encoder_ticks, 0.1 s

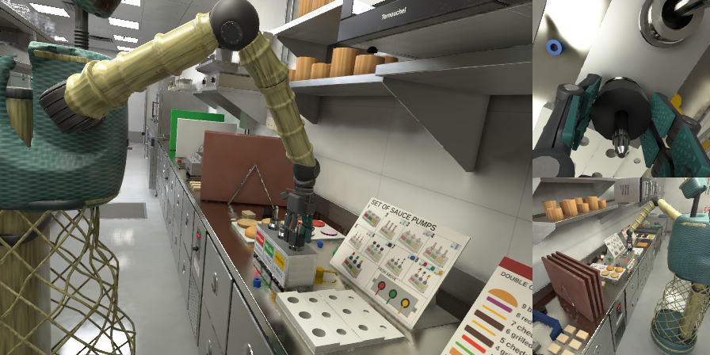R joints 126 32 17 100 -54 -40 -74, 752 -336 151, 1 2 -100, 97 25 1, 52. Torso joints 834. Base. Camera 294 -1322 544, 31 93 -19, 95 -29 11
3476,2408,2246,3184,1428,1596,1211,52,834,0,0,2048

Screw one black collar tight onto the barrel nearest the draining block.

3491,2360,2194,3183,1512,1632,1471,40,832,0,0,2048
